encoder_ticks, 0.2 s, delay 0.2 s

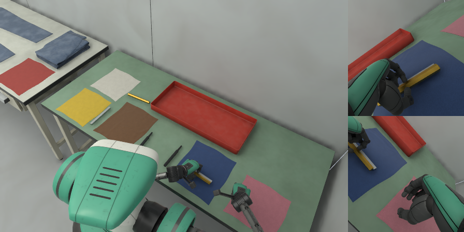R joints 13 111 -32 133 56 -28 52, 403 -330 96, 0 0 -100, 98 17 0, 27, tips 15 26 125, 21 67 126, 4 68 125, -13 68 121, -28 70 109. L joints 25 6 -55 103 -14 -67 51, 467 -110 18, 23 -18 -96, -95 18 -26, 4, tips 18 -32 107, 19 -58 109, 6 -45 63, -10 -43 56, -22 -41 51. Torso joints 253. Base. Camera -202 -317 1274, 58 31 -76, 49 -87 3
2197,3315,1686,3557,2681,1734,2637,27,15,26,125,21,67,126,4,68,125,-13,68,121,-28,70,109,2335,2117,1427,3221,1888,1282,2629,4,18,-32,107,19,-58,109,6,-45,63,-10,-43,56,-22,-41,51,253,0,0,2048

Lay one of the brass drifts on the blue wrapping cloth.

2198,3316,1685,3558,2680,1734,2638,26,15,26,124,21,67,126,4,68,125,-13,67,121,-28,70,109,2334,2117,1426,3217,1885,1286,2631,0,18,-43,101,21,-47,102,6,-45,63,-10,-43,56,-22,-41,51,253,0,0,2048
